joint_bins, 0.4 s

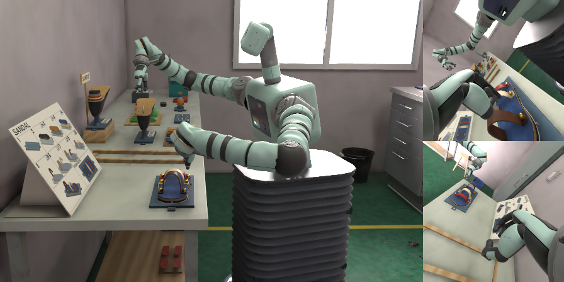R joints 77 74 -26 89 149 -112 15, 524 -274 278, -9 4 -99, 46 89 0, 12, tips 15 22 90, 15 57 92, 5 37 62. L joints 49 75 -32 111 152 -78 -51, 436 186 109, 4 -34 -94, 26 91 -32, 0, tips 17 -37 67, 15 -41 105, 5 -37 63. Torso joints 165. Base. Camera 684 1435 548, -24 -93 -27, -97 25 1

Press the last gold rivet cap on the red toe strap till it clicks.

128 129 128 129 128 128 128 38 128 128 128 128 128 128 128 128 128 182 78 90 101 106 129 178 0 128 128 128 128 129 128 128 128 128 128 128 128 128
